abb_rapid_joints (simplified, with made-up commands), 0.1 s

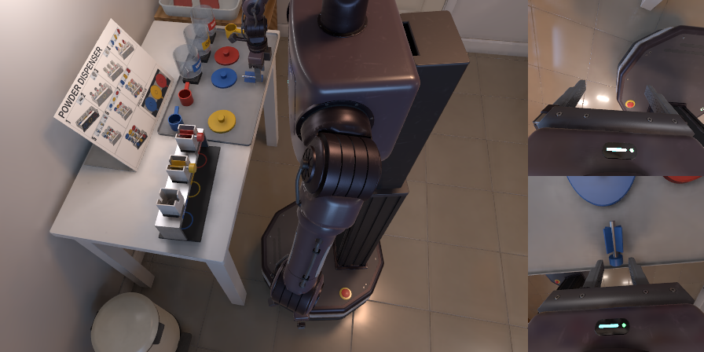R joints 75 98 -127 103 -39 -8 -78, 217 -502 795, -1 0 -100, -21 -98 0, 45. L joints 16 25 -121 43 -2 -14 118, 116 273 472, 0 0 -100, 0 -100 0, 110. Torso joints 806. Base. Camera 168 521 1807, 4 -50 -87, -100 2 -6
T_ROB_R: MoveAbsJ [74.8,98.5,-126.7,103.4,-39.0,-8.3,-77.5], v10, fine, tool0;
T_ROB_R: g_MoveTo 44.7;
T_ROB_L: MoveAbsJ [16.4,24.9,-121.2,43.2,-1.9,-13.7,118.4], v10, fine, tool0;
T_ROB_L: g_MoveTo 110.0;
Set_torso [805.5];
Set_base [0.0,0.0,0.0];

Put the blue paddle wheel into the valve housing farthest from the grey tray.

T_ROB_R: MoveAbsJ [71.0,95.7,-126.4,101.5,-35.2,-7.7,-76.5], v200, fine, tool0;
T_ROB_L: MoveAbsJ [16.4,25.0,-121.2,43.3,-1.8,-13.7,118.4], v10, fine, tool0;
Set_base [-0.1,0.1,0.0];
